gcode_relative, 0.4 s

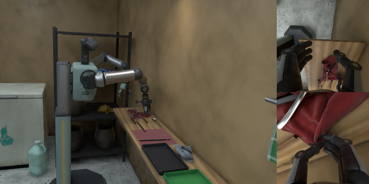R 601 -6 20, 14 -7 -99, 45 90 0, 0, tips 0 -6 142, 23 9 145, 0 9 145, -23 8 145. L 454 266 103, 1 -1 -100, 100 -2 1, 59, tips 0 39 145, 23 -38 147, 0 -38 147, -23 -38 146. Base. Camera -90 -1903 691, 29 93 -23, 96 -29 6

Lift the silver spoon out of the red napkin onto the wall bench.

T1 G91 G1 X-4.1 Y2.2 Z20.5 A0.7 B1.6 C5.5 S0.0
T1 M100 (thumb) 0.0 -1.5 1.3
T1 M100 (index) 0.0 -0.4 0.9
T1 M100 (middle) 0.0 0.0 0.3
T2 G91 G1 X-1.3 Y6.6 Z1.0 A0.0 B0.0 C0.0 S59.9
